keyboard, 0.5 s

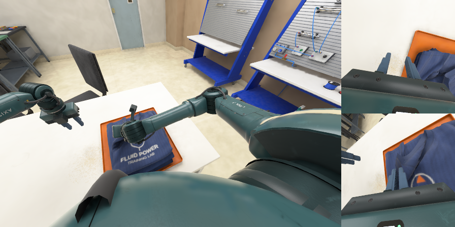R -222 441 322, -52 66 54, 85 33 41, 6. L -459 435 339, -5 99 11, 90 0 44, 39. Base. Camera 581, 0 72 69, 100 0 0

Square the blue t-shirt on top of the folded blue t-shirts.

R> a28 w18 q1 l4 x1
